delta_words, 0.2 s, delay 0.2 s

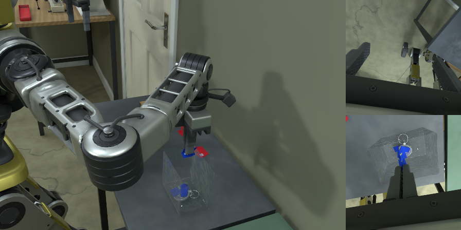R 58 512 673, 0 100 1, 36 1 -93, 2. L -333 411 1280, 0 100 0, 65 0 -76, 110. Base. Camera 672, 2 53 85, 100 -4 0

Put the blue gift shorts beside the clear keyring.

R down 73 tipaway 0 close 2
